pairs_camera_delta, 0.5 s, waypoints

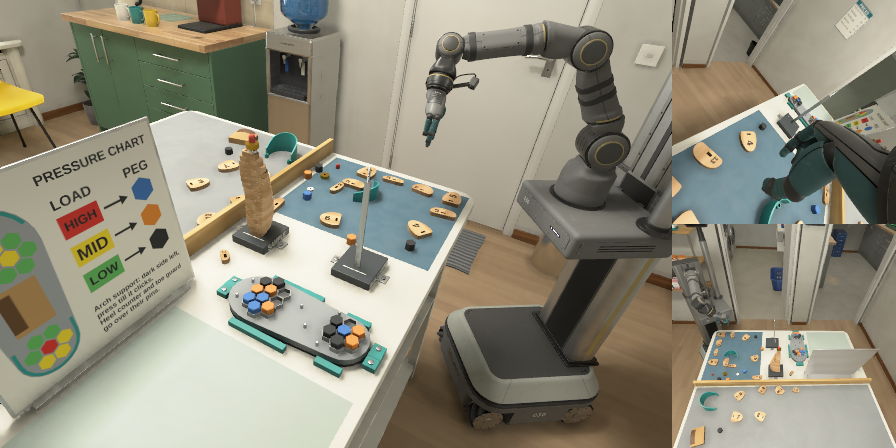R 234 -211 1020, -6 81 58, -38 52 -77, 21, tips 13 16 104, 13 63 105, 5 36 62. Base. Camera 596, 7 -81 -58

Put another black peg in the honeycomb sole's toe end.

position x=+0 y=+0 z=+1 rotation rx=-0.1 ry=+0.0 rz=+0.0 grip=+1 thumb thumb_x=+0 thumb_y=+1 thumb_z=+0 index index_x=+0 index_y=+0 index_z=+0 middle middle_x=+0 middle_y=+0 middle_z=-1 | base forward=+41 left=-150 turn_left=+10.9
